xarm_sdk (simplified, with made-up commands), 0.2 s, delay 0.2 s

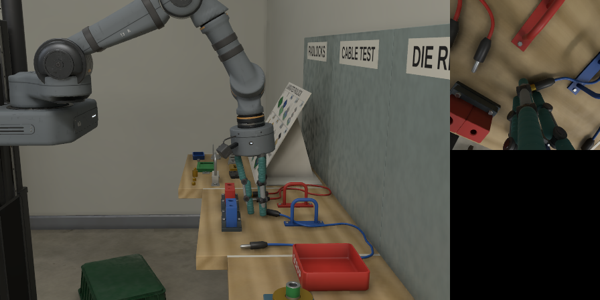R 588 -79 876, 10 0 -100, 99 -12 10, 24. Camera 514 -1176 1252, 0 98 -21, 100 0 0
arm.set_servo_cartesian([588.5, -78.9, 875.9, 174.5, -0.6, 83.3])
arm.set_gripper_position(158)

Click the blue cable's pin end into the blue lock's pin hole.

arm.set_servo_cartesian([586.5, -88.0, 886.8, 174.6, -1.1, 80.2])
arm.set_gripper_position(224)
